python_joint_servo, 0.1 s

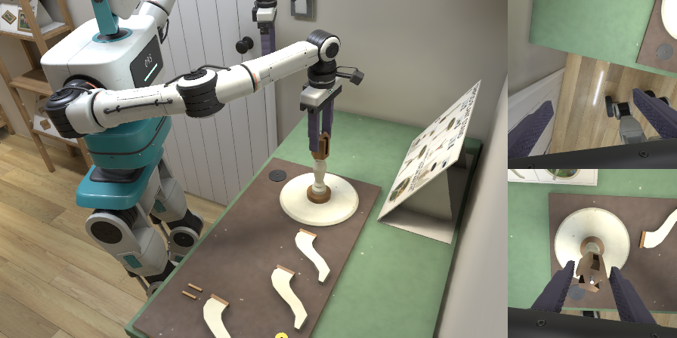R joints 99 3 -94 42 -82 95 -113, 603 -68 1024, 0 0 -100, -46 -89 0, 57. L joints -30 135 35 102 127 -80 34, 432 297 1098, 0 0 -100, 0 -100 0, 128. Torso joints 383. Base. Camera 598 -972 1652, -15 77 -62, 99 14 -8
right.servo_j([1.730, 0.060, -1.634, 0.740, -1.429, 1.650, -1.977])
right.gripper.move(0.057)
left.servo_j([-0.515, 2.363, 0.618, 1.786, 2.220, -1.391, 0.598])
left.gripper.move(0.128)
torso.move(0.383)
base.move(0.000, 0.000, 0.000)

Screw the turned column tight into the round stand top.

right.servo_j([1.724, 0.063, -1.618, 0.744, -1.442, 1.654, -2.438])
